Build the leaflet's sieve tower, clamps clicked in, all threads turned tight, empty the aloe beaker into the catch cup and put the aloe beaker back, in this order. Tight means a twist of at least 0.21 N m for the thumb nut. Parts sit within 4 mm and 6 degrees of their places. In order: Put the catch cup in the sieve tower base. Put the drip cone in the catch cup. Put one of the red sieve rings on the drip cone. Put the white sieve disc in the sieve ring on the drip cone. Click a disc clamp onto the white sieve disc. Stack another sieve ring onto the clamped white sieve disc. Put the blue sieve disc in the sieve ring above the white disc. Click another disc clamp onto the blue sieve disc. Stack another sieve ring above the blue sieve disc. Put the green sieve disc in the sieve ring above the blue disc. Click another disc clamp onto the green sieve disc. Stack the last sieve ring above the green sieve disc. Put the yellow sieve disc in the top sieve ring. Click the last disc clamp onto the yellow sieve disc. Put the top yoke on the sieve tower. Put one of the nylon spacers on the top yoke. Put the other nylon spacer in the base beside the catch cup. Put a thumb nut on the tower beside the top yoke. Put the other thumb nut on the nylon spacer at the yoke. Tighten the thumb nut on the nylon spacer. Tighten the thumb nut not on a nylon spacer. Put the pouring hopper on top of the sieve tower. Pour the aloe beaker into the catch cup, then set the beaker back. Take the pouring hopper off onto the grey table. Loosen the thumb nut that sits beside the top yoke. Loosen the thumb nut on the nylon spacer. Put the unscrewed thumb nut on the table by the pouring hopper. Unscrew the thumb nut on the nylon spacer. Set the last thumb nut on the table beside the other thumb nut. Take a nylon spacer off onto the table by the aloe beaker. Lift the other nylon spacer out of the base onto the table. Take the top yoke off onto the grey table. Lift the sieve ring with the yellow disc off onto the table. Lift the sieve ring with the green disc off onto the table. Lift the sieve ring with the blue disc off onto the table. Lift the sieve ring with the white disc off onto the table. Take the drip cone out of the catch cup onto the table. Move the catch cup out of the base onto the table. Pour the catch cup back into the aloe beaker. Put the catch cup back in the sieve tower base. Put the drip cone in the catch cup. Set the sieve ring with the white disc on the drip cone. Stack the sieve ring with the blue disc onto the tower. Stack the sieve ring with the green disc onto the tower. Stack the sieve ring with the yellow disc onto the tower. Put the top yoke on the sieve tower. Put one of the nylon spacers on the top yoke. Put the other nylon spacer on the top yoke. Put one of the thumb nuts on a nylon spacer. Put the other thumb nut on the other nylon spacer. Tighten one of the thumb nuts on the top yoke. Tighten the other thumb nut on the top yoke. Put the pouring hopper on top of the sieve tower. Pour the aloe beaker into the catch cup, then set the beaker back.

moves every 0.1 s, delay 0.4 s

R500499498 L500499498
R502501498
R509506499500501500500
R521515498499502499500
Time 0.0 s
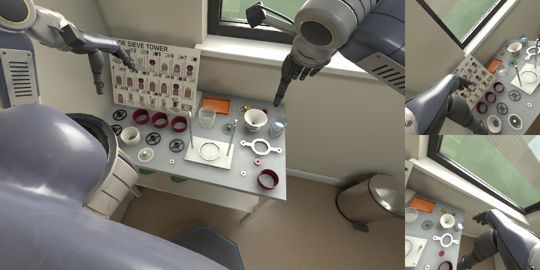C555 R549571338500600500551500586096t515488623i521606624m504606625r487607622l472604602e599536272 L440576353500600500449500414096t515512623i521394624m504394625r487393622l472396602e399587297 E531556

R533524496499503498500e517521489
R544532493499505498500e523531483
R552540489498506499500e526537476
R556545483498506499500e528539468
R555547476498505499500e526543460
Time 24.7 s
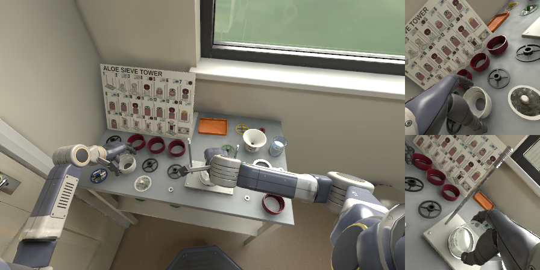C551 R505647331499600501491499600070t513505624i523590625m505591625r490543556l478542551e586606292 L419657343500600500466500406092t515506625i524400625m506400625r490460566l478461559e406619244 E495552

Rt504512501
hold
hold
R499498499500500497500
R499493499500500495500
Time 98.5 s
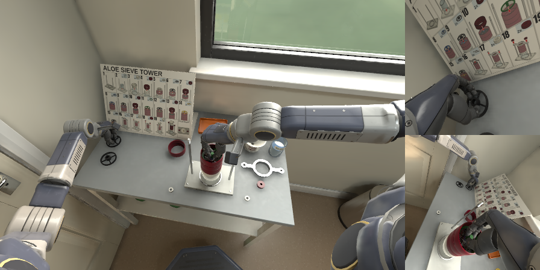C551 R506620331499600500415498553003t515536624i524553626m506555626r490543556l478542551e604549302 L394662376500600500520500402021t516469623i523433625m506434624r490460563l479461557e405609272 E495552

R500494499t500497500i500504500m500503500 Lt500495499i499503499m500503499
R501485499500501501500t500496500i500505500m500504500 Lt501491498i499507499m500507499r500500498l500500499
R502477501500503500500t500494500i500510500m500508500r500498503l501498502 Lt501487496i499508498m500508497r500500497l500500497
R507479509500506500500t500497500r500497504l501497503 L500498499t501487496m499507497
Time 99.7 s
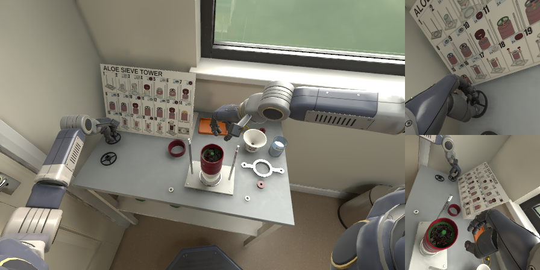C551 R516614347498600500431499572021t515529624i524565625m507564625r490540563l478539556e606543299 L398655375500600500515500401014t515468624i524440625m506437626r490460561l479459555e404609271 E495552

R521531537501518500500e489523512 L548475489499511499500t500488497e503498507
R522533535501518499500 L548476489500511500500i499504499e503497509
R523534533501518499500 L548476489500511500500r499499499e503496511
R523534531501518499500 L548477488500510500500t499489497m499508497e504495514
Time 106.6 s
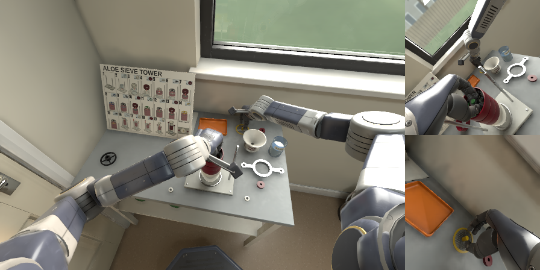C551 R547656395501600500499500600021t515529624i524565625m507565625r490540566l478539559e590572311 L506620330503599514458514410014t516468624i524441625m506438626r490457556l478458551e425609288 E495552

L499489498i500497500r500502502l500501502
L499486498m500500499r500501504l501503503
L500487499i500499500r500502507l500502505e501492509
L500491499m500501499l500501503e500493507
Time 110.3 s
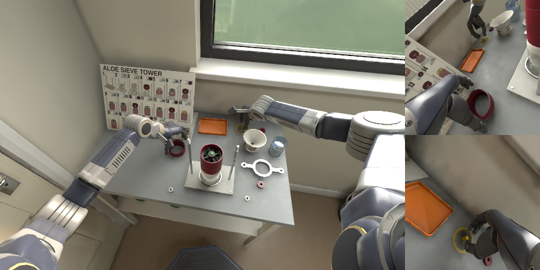C551 R547655395501600500499500600024t515527624i524566625m507566625r490540566l478539559e591572310 L469654363501600500437500422092t515507625i524400625m506400626r490460566l479461559e413611277 E495552

L500502499
L500500499500500500500
hold
Lt500497500i500504500m500504500
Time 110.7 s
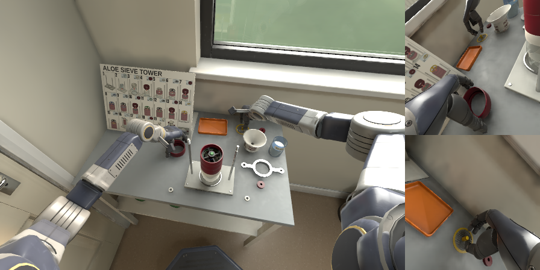C551 R547656395501600500499500600024t515527624i524566625m507566625r490540566l478539559e591572310 L470659363500600500437500423092t515507625i524400625m506400626r490460566l479461559e414612276 E495552

Lt500490500i500512500m500511500
Lt500490500i500512500m500512500
Lt500491500i500504500m500505500
L500500499t500498500i500503500m500504500
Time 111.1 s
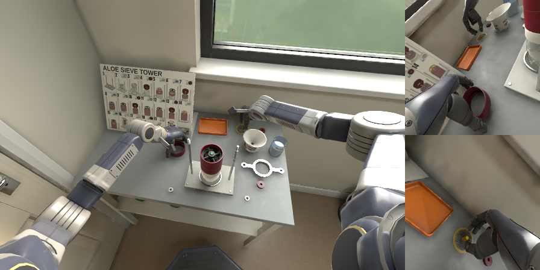C551 R547656395501600500499500600024t515527624i524566625m507566625r490540566l478539559e591572310 L470660363499600500437500423092t515507625i524400625m506400626r490460566l479461559e414613276 E495552

Li500502500m500501500
Lt500495500i500505500m500504499r500500498l500500498
L500498498t500490500i499506500m500505499r500500497l501500497
L500494498
L500483499t500488500i499507500m500506500r500500497l501499497e495493505
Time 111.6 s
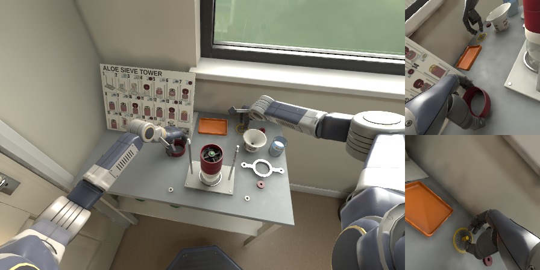C551 R547655395501600500499500600024t515527624i524566625m507566625r490540566l478539559e591572310 L470660363499600500437500423072t515497625i524410625m506410626r490460566l479461559e415613276 E495552

L501471499r500500497
L504459497500496500500l500500498
L507452495500493500500i500507500r500500497l500500498
L512450494500491500500
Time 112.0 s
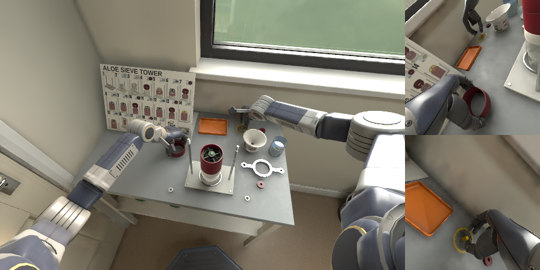C551 R547656395501600500499500600024t515527624i524566625m507566625r490540566l478539559e591572310 L470659363499600500436500423070t515497625i524412625m506411625r490460563l479461557e414613276 E495552

L516452492500490500500r500499497l500499498e501486519
L519453490500490500500e503484521
L522455489500491500500e508483523
L526457488500491500500t501488500r499499498l500499499e513482525
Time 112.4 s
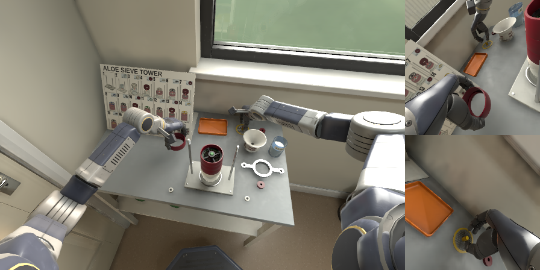C551 R547656395501600500499500600024t515527624i524566625m507566625r490540566l478539559e591572310 L471643362499600500441500419070t515497625i524412625m506412625r490460560l479460554e412609279 E495552

L530461486499490500500e518481527
L534467483499490500500e523482526
L537474480500490500500r500498499l500499499e527484523
L535485472500491500500
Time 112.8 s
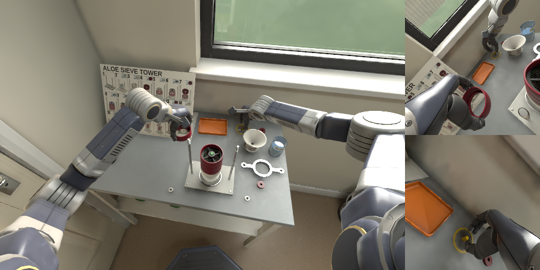C551 R547656395501600500499500600024t515527624i524566625m507566625r490540566l478539559e591572310 L480622359499600500453500412070t515497625i524412625m506412625r490459558l479459552e414603288 E495552

L529495464500491500500
L521503459500491500500
L515508459500492500500
L509507469500494500500
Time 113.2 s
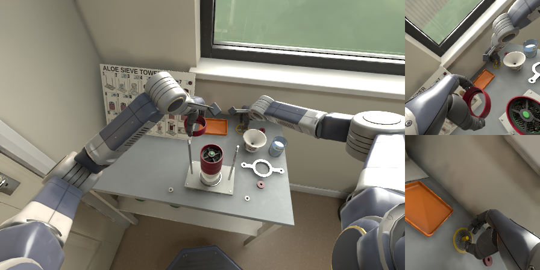C551 R547656395501600500499500600024t515527624i524566625m507566625r490540566l478539559e591572310 L494608352499600500467500406070t515497624i524412625m506412625r490458556l478458551e423595299 E495552

L505505480499496500500e506503499
L501502490e502500501
Le500500501
L499499499500500500500
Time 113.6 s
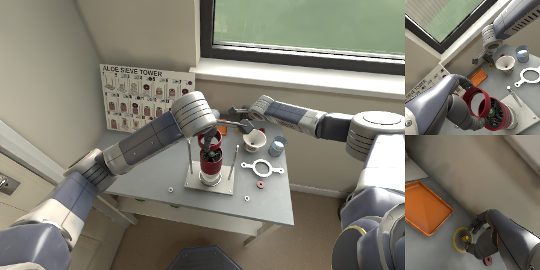C551 R547656395501600500499500600024t515527624i524566625m507566625r490540566l478539559e590572310 L505608336499600500480500402070t515497624i524412625m506412625r490457556l478458551e432597300 E495552

hold
hold
R500505499 L499504500
R499511499500500501500 L498508501
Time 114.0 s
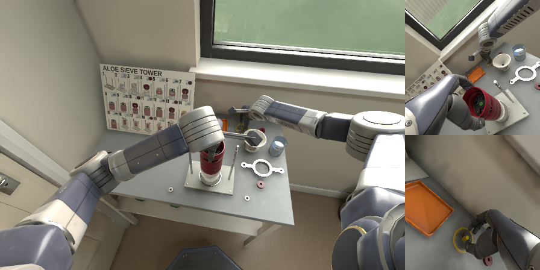C551 R547656395501600500499500600024t515527624i524566625m507566625r490540566l478539559e590572310 L506610330499600500483499401070t515497624i524412625m506412625r490457556l478458551e434598300 E495552

R499512499 L498509501
R500509499 L499509500
R499505499 L499508499
L500505498
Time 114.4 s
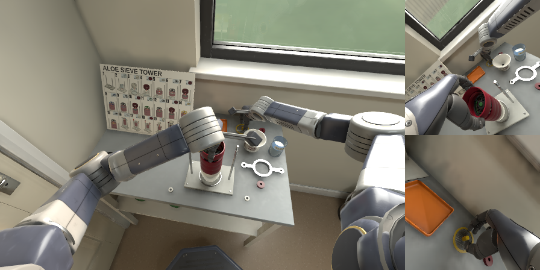C551 R547657395500600500499500600024t515527624i524566625m507566625r490540566l478539559e590573311 L506611331499600500483500401070t515497624i524412625m506412625r490457556l478458551e434598300 E495552

L500502499
hold
hold
R499500499t500504500i500496500m500497500 Lt501491500i499505500m500504499
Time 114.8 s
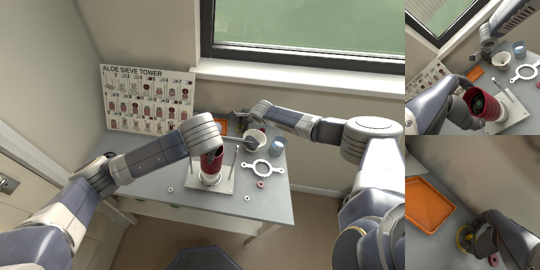C551 R547661395500600500499500600024t515527624i524566625m507566625r490540566l478539559e589576310 L506614331499600500483500401070t515497624i524412625m506412625r490457556l478458551e433600298 E495552

Rt500505500m500496500 L499500499t500497500i500502500m500501500
Rt500505500i500495500 L499498498t500501500i500499500m500499500
Rt500504500i500495500m500496500 L499494498t500502500i500497500m500497500
Rt500504500i500495500m500496500 L500484499t500503500i500496500m500496500
Rt500504500i500495500m500496500 L498476499t500504500i500496500m500495500
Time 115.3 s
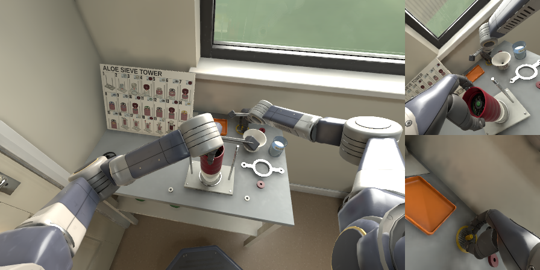C551 R547661395500600500499500600021t515529624i524564625m507565625r490540566l478539559e589576310 L506615331499600500483500401070t515497624i524412625m506412625r490457556l478458551e433601298 E495552

Rt500504500i500495500m500496500 L490478501t500506500i500492500m500492500r500502504l500502503e496488507
Rt500504500i500495500m500496500 L480487502t500504500r500501504l501503505e485494500
Rt500501500i500495500m500495500 L466500505500499500500r500502507l501502506e473506489
Rt500502499i499499499m500499499 L456511507r500500504e464515478
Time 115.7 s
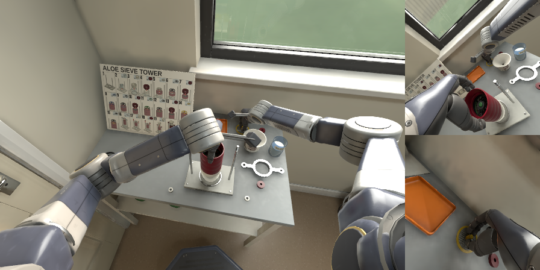C551 R547661395500600500499500600010t515534624i524558625m507560625r490540566l478539559e589576310 L506610331499600500483500401076t515500624i524409625m506409625r490457556l478458551e434599299 E495552

R499498498t501507498i499498499m499498499r500500499l501500499 L452518508r500500503l500500504e461520470
R499494498t501513496i499498498m499497498r500500497l501500497 L452522508r500500502l500501502e463520464
R498482498i499496498m499496498 L453523508500499500500r500500502l500500502e467520460
R495469496i499494498m500494497r500500497 L453523508e473518458
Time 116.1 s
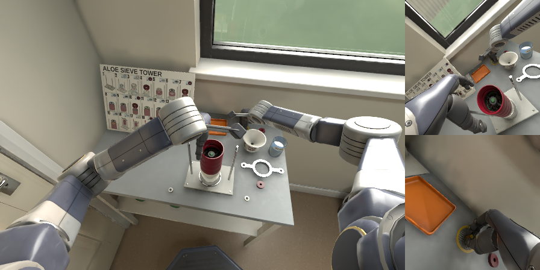C551 R547661395500600500499500600005t515535625i524554626m507557626r490540566l478539559e589576310 L495607333499600500484499401088t515505624i524402625m506402625r490459561l479460556e428598299 E495552

R488460489500499500500r500500497l501501497e509476500 L453523508r500500502l501500501e477516458
R481456483e509473500 L453523508501499500500r500501501e482514459
R475457479500499500500r500500497e506475500 L452523508r500501501e486512461
R472459476500498500500i499496498r500500497l500500498e504477500 L452523508
